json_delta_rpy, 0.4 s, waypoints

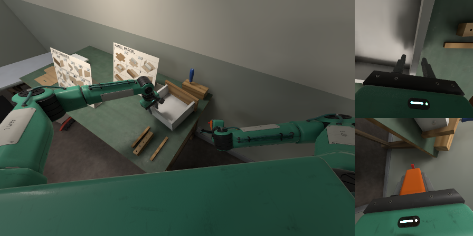R 454 -252 83, 71 -19 -67, 68 -6 73, 42. L 615 98 68, 5 -4 -100, -67 74 -6, 44. Base. Head -6 55. Camera 127 -8 670, 56 -5 -83, -10 -100 0

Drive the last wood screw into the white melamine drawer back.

{"right": {"position": {"x": 5.1, "y": 62.6, "z": 70.6}, "rotation": {"roll": 9.8, "pitch": 18.3, "yaw": -3.1}, "grip": 0.29}, "left": {"position": {"x": 1.2, "y": 5.9, "z": 54.2}, "rotation": {"roll": -1.1, "pitch": 1.3, "yaw": 28.3}}, "base": {"forward": 0.0, "left": -0.1, "turn_left": 0.0}}
